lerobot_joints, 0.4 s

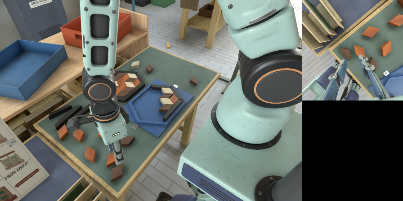R joints -24 34 8 136 -21 11 -16, 302 170 801, -1 1 -100, 93 -38 -1, 39. Torso joints 365. Base. Camera 27 353 1343, 43 -56 -71, -79 -61 0
{"j1.pos": -24.4, "j2.pos": 34.0, "j3.pos": 7.7, "j4.pos": 136.5, "j5.pos": -21.3, "j6.pos": 10.6, "j7.pos": -16.1, "grip.pos": 28, "t1.pos": 364.9, "forward.pos": 0.0, "left.pos": 0.0, "turn_left.pos": 0.0}

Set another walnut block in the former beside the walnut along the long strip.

{"j1.pos": -26.5, "j2.pos": 35.7, "j3.pos": 6.6, "j4.pos": 136.1, "j5.pos": -21.3, "j6.pos": 9.1, "j7.pos": -15.0, "grip.pos": 28, "t1.pos": 364.9, "forward.pos": -0.1, "left.pos": 2.6, "turn_left.pos": 0.1}
